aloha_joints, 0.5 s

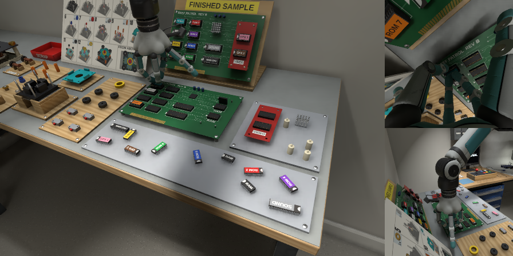R joints -31 67 63 0 50 -170, 639 352 36, 0 0 -100, -93 -37 0, 13, tips 0 -14 146, 111 -36 130, 9 12 146, -9 12 146, -111 -36 131. Torso joints 807. Camera 269 -257 406, 48 60 -64, 74 -67 -7
[-0.544, 1.170, 1.099, 0.000, 0.871, -2.974, 0.08, 0.000, -0.014, 0.146, 0.111, -0.036, 0.130, 0.009, 0.012, 0.146, -0.009, 0.012, 0.146, -0.111, -0.036, 0.131, 0.807]

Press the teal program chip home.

[-0.543, 1.218, 1.057, 0.000, 0.867, -2.976, 0.07, 0.000, -0.014, 0.146, 0.109, -0.036, 0.132, 0.008, 0.011, 0.146, -0.008, 0.012, 0.146, -0.111, -0.036, 0.131, 0.806]
